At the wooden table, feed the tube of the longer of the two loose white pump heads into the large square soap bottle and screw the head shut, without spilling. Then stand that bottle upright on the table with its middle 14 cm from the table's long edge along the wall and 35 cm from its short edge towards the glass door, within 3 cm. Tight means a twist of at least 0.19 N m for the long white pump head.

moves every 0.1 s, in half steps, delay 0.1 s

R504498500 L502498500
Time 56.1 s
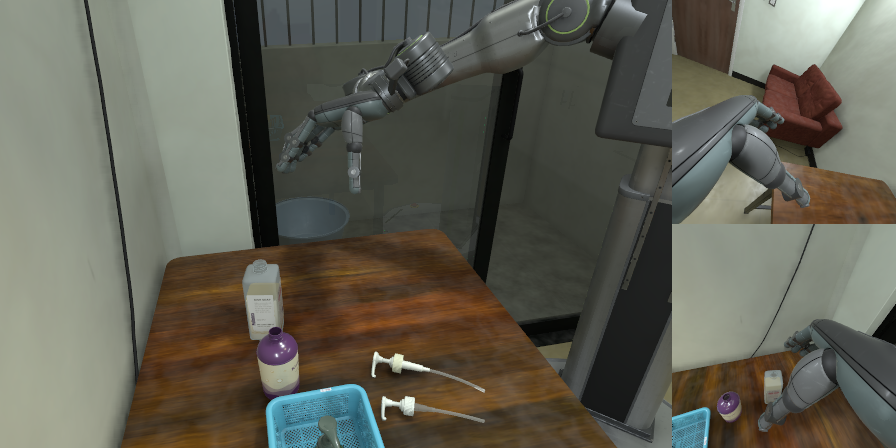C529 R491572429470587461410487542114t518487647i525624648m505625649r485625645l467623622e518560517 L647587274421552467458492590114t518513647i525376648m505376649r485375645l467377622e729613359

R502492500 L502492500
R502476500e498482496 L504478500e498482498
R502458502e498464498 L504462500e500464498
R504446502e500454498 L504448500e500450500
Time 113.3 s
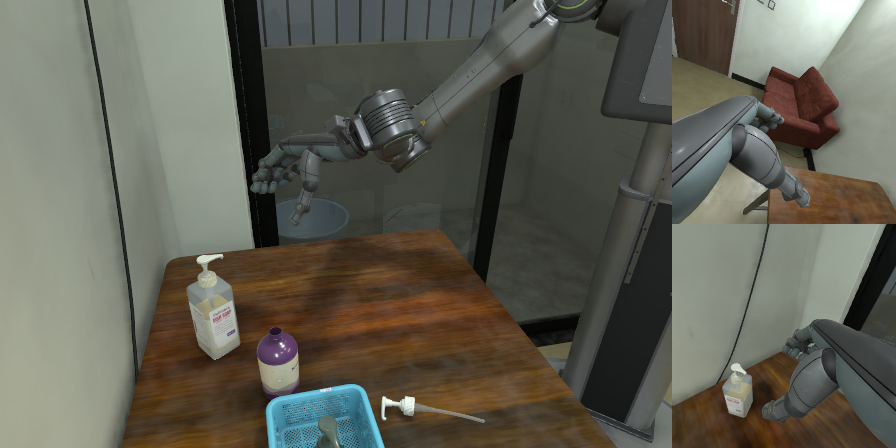C529 R471586434451585481434478572093t517500648i525611649m505611649r485611645l467612628e536583500 L647577274421552468458492590114t518513647i525376648m505376649r485375645l467377622e729603359

hold
hold
hold
hold
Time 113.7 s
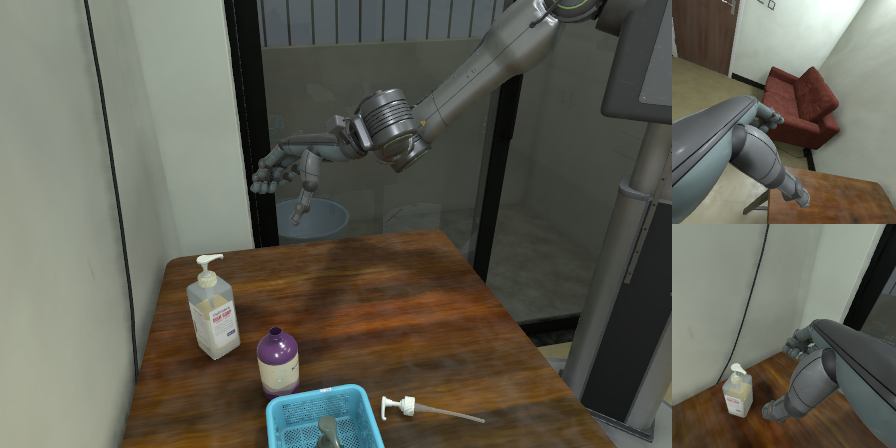C529 R471586434451585481434478572093t517500648i525611649m505611649r485611645l467612628e536583499 L647577274421552468458492590114t518513647i525376648m505376649r485375645l467377622e729603359

done
